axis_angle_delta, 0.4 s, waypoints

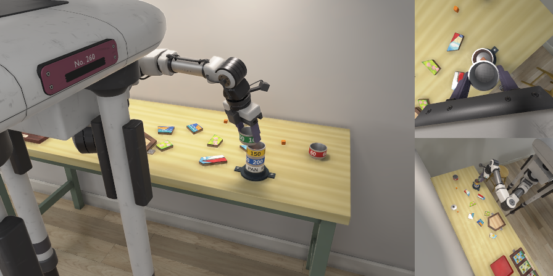R 569 -280 159, 29 -19 -94, -53 -85 1, 58. Base. Camera -331 -491 663, 81 31 -49, 35 -94 -1

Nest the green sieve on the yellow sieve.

position: 0.3 -0.2 -0.1; rotation: -0.27 0.96 0.09 0.1; gripper: 4.8
